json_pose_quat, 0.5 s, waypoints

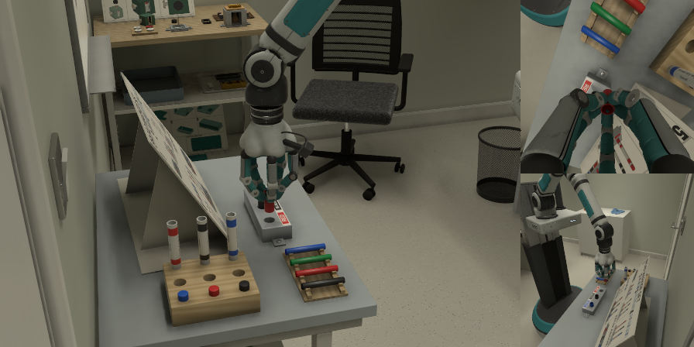R 612 -16 117, -1 0 -100, 100 -8 -1, 15, tips 0 -13 147, 13 -4 147, 10 13 146, -10 14 147, -14 -5 147. Base. Camera 490 1110 714, 11 -89 -44, -99 -11 -3
{"arm": {"position": [0.612, -0.016, 0.117], "rotation": [0.003, -0.735, -0.678, 0.001], "gripper": 0.015, "thumb": [0.000, -0.013, 0.147], "index": [0.013, -0.004, 0.147], "middle": [0.010, 0.013, 0.146], "ring": [-0.010, 0.014, 0.147], "little": [-0.014, -0.005, 0.147]}, "base": [0.000, 0.000, 0.000]}

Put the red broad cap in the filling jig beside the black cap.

{"arm": {"position": [0.617, -0.056, 0.098], "rotation": [0.001, -0.736, -0.677, 0.002], "gripper": 0.001, "thumb": [0.000, -0.004, 0.141], "index": [0.000, 0.000, 0.139], "middle": [0.002, 0.004, 0.140], "ring": [-0.001, 0.002, 0.139], "little": [-0.002, 0.000, 0.140]}}
